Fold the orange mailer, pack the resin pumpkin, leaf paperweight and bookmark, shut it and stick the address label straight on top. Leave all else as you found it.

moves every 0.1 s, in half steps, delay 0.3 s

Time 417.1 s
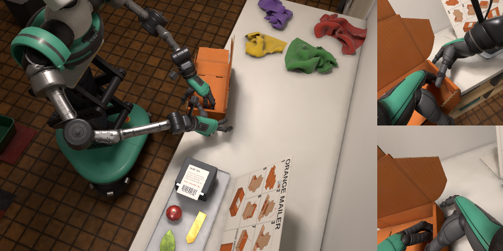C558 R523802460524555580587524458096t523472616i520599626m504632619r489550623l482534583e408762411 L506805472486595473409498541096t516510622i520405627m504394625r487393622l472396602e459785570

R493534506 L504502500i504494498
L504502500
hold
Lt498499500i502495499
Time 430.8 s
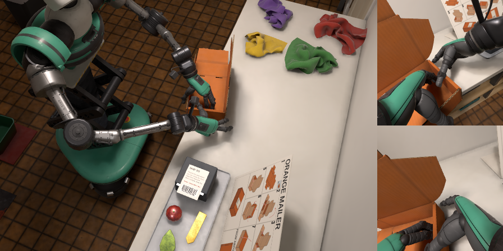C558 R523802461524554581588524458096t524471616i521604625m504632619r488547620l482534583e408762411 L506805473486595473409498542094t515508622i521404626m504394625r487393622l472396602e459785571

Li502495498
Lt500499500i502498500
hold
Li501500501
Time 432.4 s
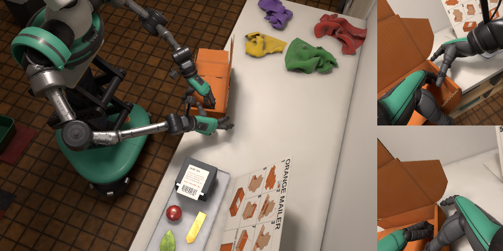C558 R523800461527553580591514460096t524474617i521604625m504632619r488543617l482534583e407763411 L506805473485595473409498542096t516510622i521401626m504394625r487393622l472396602e459785571

R499518513501486489500 Li502498500
R499518513 Li502499500
Lt498498500
Lt497498500i503500500
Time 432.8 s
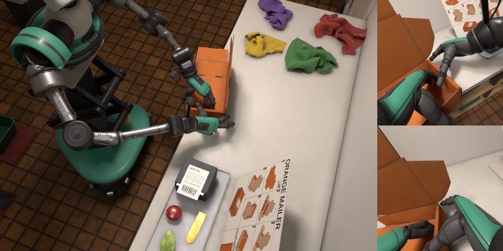C558 R523800461523553582593512466096t525474617i521604625m504632619r488543616l482534583e407764412 L506805473485595474409498541096t517510623i520401625m504394625r487393622l472396602e459785571

hold
Li503501500
Lt497499500
Ri500502499 Li503502501
Ri501498501 Lt497499500
Ri501497501 Li503503501
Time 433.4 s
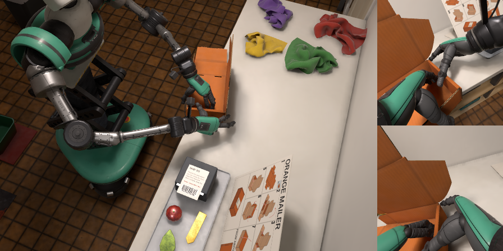C558 R523800462522553582594511468096t526474617i521604625m504632619r488543616l482534583e408765412 L506805473486595474409498541096t516509623i520402625m504394625r487393622l472396602e459785571

Ri500494502 Lt496499500i503504501
Ri500497501
Ri500499500 Li503503501
Ri500502499
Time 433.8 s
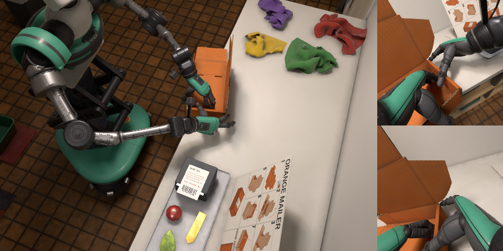C558 R523800462522553582594511468096t526474617i522602625m504632619r488543616l482534583e408765412 L506805473486595474409498541095t516509622i520403626m504394625r487393622l472396602e459785571

hold
Li504500500
Li504499500
hold
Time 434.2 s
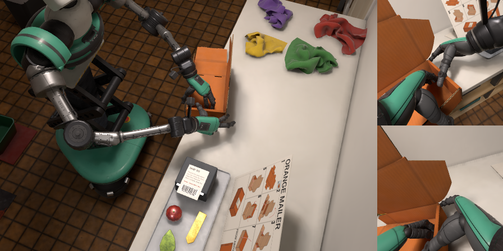C558 R523800462522553582594511468096t526474617i522601626m504632619r488543616l482534583e408765412 L506805473486595473409498541094t515509622i520405627m504394625r487393622l472396602e459785571

hold
Li503498499
Li503497499
Li503498500
Li503500501
Li503499500
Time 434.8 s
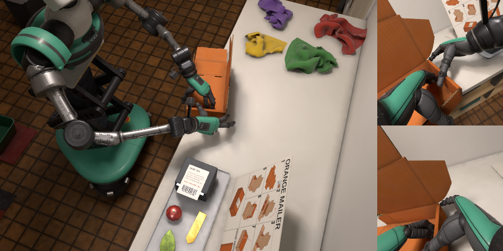C558 R523800462522553582594511468096t526474617i522602625m504632619r488543616l482534583e408765412 L506805473486595474409498541094t515509623i521404626m504394625r487393622l472396602e459785571

Li503497499
Li503495498
hold
Li503497500
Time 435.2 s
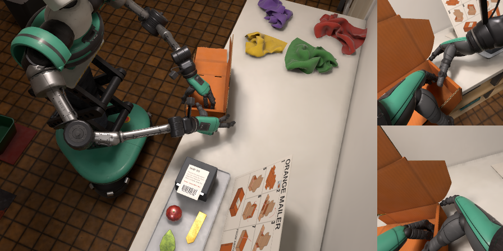C558 R523800462522553582594511468096t526474617i522602625m504632619r488543616l482534583e408765412 L506805473486595474409498541094t515509623i521405627m504394625r487393622l472396602e459785571

Li503498500
hold
Li503495499
Li503495499
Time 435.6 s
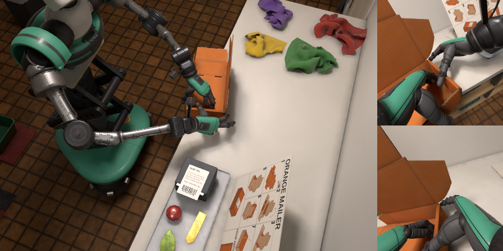C558 R523800462522553582594511468096t526474617i522602625m504632619r488543616l482534583e408765412 L506805473486595474409498541094t515509623i521404627m504394625r487393622l472396602e459785571

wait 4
Li503495499
hold
Li503494499
Li503494498
Li503493498
Li503492498
hold
hold
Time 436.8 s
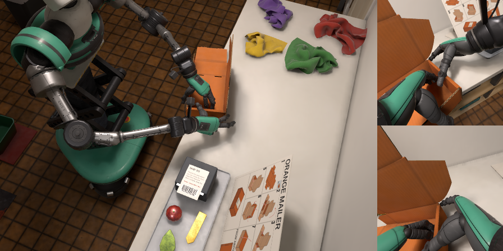C558 R523800462522553582594511468096t526474617i522602625m504632619r488543616l482534583e408765412 L506805473486595474409498541094t515509623i521404627m504394625r487393622l472396602e459785571

hold
Li503492498
Li503492497
Li503491497
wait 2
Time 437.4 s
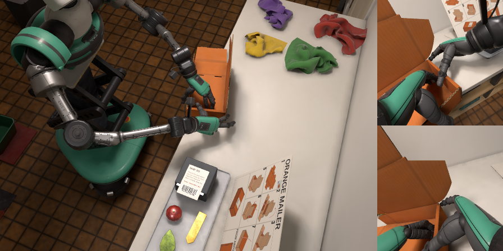C558 R523800462522553582594511468096t526474617i522602625m504632619r488543616l482534583e408765412 L506805473486595474409498541095t515508623i521403627m504394625r487393622l472396602e459785571

Li503493498
hold
Li503494499
Li503495499
Ri500497500 Li503496500
Ri500490502 Li503497500
Ri500489502
Ri500489501 Li503497499
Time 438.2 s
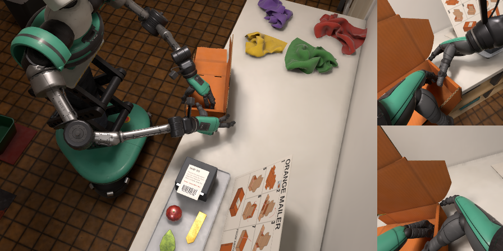C558 R523800462522553582594511468096t526474617i522602625m504632619r488543616l482534583e408765412 L506805473486595474409498541095t515508623i521403626m504394625r487393622l472396602e459785571

R498518510502494492500i499487502
Ri499488501
Li503499500
hold
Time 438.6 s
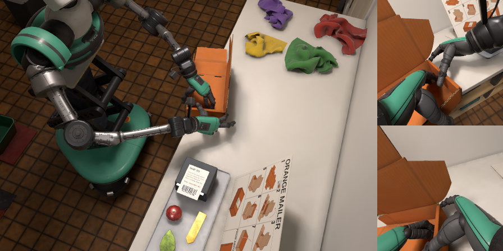C558 R524800462522553582594511468096t525473617i522594626m504632619r488542616l482534583e408765412 L506805473486595474409498541095t515509623i521403626m504394625r487393622l472396602e459785571

Li503500501
hold
Li503498500
Li503496499
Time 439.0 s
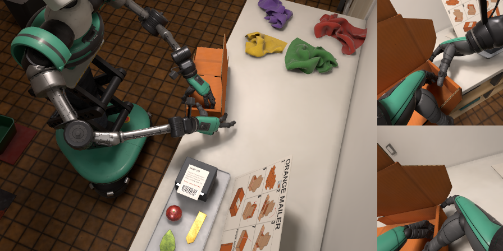C558 R524800462522553582594511468096t525473617i521590627m504632619r488542616l482534583e408765412 L506805473486595474409498541095t515509623i521403626m504394625r487393622l472396602e459785571

Li503495498
Li503494498
hold
Li503497500
hold
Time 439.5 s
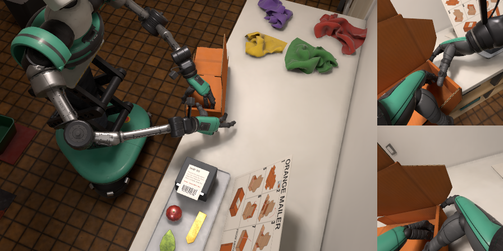C558 R524800462522553582594511468096t525473617i521590627m504632619r488542616l482534583e408765412 L506805473486595474409498541095t515509623i520404627m504394625r487393622l472396602e459785571

hold
Li504495498
Li504494498
hold
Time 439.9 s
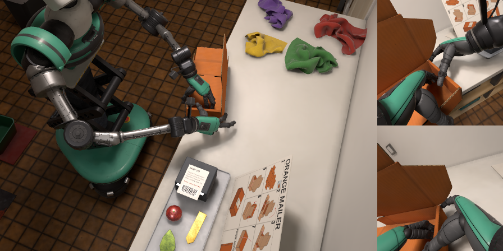C558 R524800462522553582594511468096t525473617i521590627m504632619r488542616l482534583e408765412 L506805473486595474409498541095t515509623i521403627m504394625r487393622l472396602e459785571

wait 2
Li503496499
hold
Li503497500
hold
Li503498500
hold
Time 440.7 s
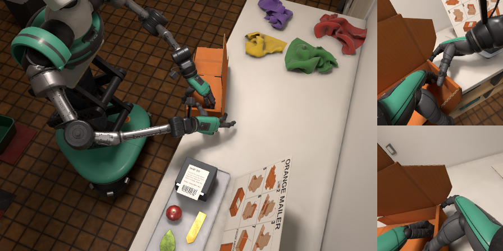C558 R524800462522553582594511468096t525473617i521590627m504632619r488542616l482534583e408765412 L506805473486595474409498541095t515509623i521403626m504394625r487393622l472396602e459785571

Li503498500
Li503499500
Li503498500
Li503497499
hold
Li504496499
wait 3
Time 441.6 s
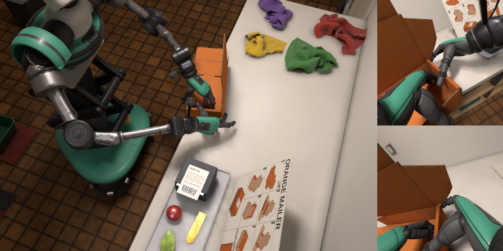C558 R524800462522553582594511468096t525473617i521590627m504632619r488542616l482534583e408765412 L506805473486595474409498541095t515509623i521403626m504394625r487393622l472396602e459785571

hold
hold
Li503497499
hold
hold
hold
Li503498500
hold
Li503499500
hold
Li503500500
hold
hold
hold
Li503501501
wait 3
Li503500500
Li503499500
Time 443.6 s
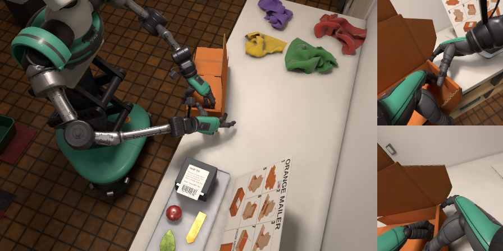C558 R524800462522553582594511468096t525473617i521590627m504632619r488542616l482534583e408765412 L506805473486595474409498541094t515509623i521404627m504394625r487393622l472396602e459785571

hold
Li503498499
Ri500504500
Ri500506500 Li503497499
Ri500506500
Ri500502500
Ri500498500 Li503498500
Ri500499500 Li503499500
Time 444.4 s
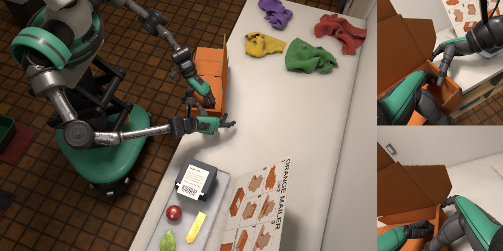C558 R524800462522553582594510468096t525474617i521595627m504632619r488542616l482534583e408765412 L506805473486595474409498541095t515509623i521403626m504394625r487393622l472396602e459785571

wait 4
Li503499500
hold
hold
L501502498i503500500
R496518509 L498502499
R497514507 L496502500
R497510507 L495502502
R497504505
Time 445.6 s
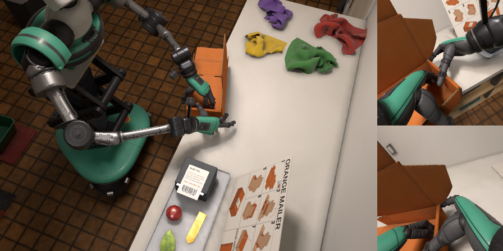C558 R524800462522553582594510468096t525474617i521595627m504632619r488542616l482534583e408765412 L506805473486595474409498541095t515508623i521403626m504394625r487393622l472396602e459785571

R496504503 Li502502501
R496506503
R498508504i500497500 Lt499499500
L501504498
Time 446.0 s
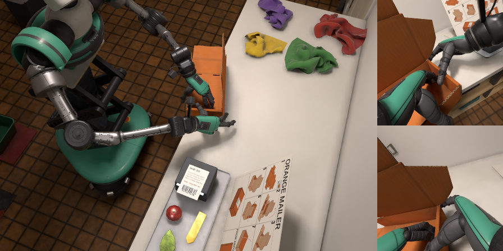C558 R523799462521553582594510469096t521475618i521595627m504632619r488543617l482534583e408765412 L505805474486595473409498541095t514508623i521403626m504394625r487393622l472396602e458786572

hold
Li501500500
Lt499500500
Li501499500
Lt499500500
Lt499500500i502498499
Lt501500500
Li502497499
hold
